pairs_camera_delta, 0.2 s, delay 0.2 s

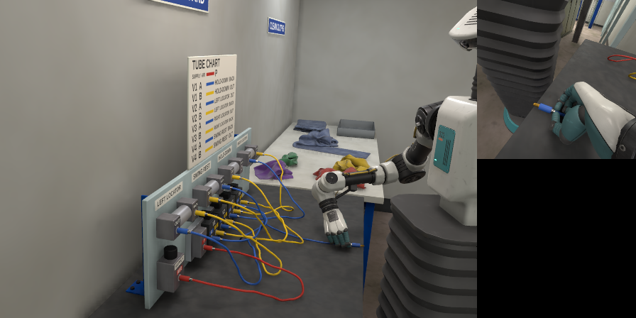R 386 307 1472, 40 90 18, -14 25 -96, 0, tips 17 37 107, 19 54 108, 6 43 74, -10 40 66, -22 39 60. Base. Camera 1510, 3 -96 -26

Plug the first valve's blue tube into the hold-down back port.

position x=+1 y=-13 z=-3 thumb thumb_x=+0 thumb_y=+5 thumb_z=-3 index index_x=+1 index_y=-7 index_z=-4 middle middle_x=+0 middle_y=+0 middle_z=-3 ring ring_x=+0 ring_y=+0 ring_z=-3 little little_x=+0 little_y=+0 little_z=-2 | base forward=+0 left=+0 turn_left=+0.0
